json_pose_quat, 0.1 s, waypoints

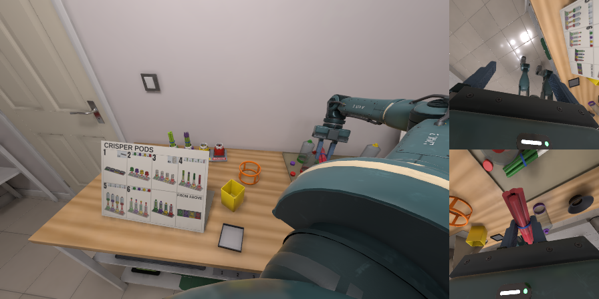R 193 -666 190, -18 35 -92, -90 -44 1, 27. L 473 236 385, 0 0 -100, 0 -100 0, 110. Base. Head -41 36. Camera 96 -57 569, 61 -53 -58, -66 -75 0
{"right": {"position": [0.193, -0.666, 0.190], "rotation": [0.102, -0.831, 0.519, 0.172], "gripper": 0.027}, "left": {"position": [0.473, 0.236, 0.385], "rotation": [0.000, 1.000, 0.000, -0.001], "gripper": 0.110}, "base": [0.000, 0.000, 0.000], "head": [-0.716, 0.625]}

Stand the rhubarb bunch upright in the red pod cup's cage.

{"right": {"position": [0.192, -0.667, 0.190], "rotation": [0.099, -0.833, 0.518, 0.167], "gripper": 0.021}, "base": [0.052, 0.035, -0.028], "head": [-0.718, 0.625]}
